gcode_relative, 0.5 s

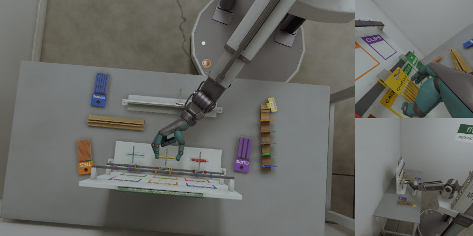R 709 -182 852, 96 26 -9, 26 -97 2, 56, tips 16 10 123, 24 81 123, 7 81 123, -8 29 65, -17 31 56. Base. Camera 689 -154 2066, -9 -3 -99, -35 94 0

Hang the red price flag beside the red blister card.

G91 G1 X-0.1 Y-0.4 Z0.3 A0.0 B0.0 C0.0 S69.7
M100 (thumb) -1.0 -3.4 -0.2
M100 (index) 0.0 6.9 0.1
M100 (middle) 0.0 7.3 -0.5
M100 (ring) -0.8 1.1 8.3
M100 (little) -1.6 -0.4 9.8
